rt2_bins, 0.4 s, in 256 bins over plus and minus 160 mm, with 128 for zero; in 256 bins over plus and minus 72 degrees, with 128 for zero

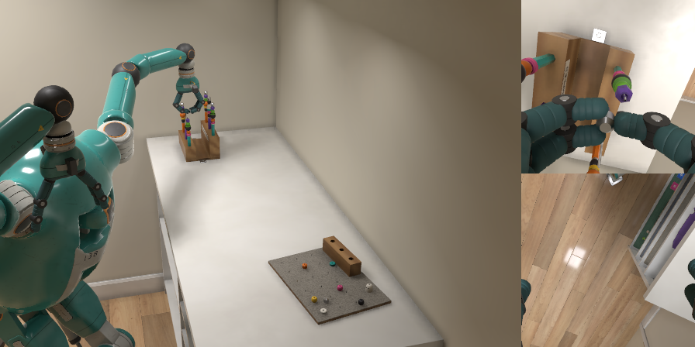R 278 -284 1166, -1 0 -100, 47 88 0, 126, tips 0 -75 146, 12 74 147, -12 74 147. L 69 810 988, 2 2 -100, -73 -68 -3, 3, tips 0 12 129, 12 -8 130, -12 -9 131. Base. Camera 971 -1208 1772, -26 86 -43, 96 29 0

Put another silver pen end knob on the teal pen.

0 128 128 128 128 128 128 0 128 128 128 128 128 128 128 128 128 124 116 126 128 131 128 255 128 128 128 128 128 128 128 128 128 128 128 128
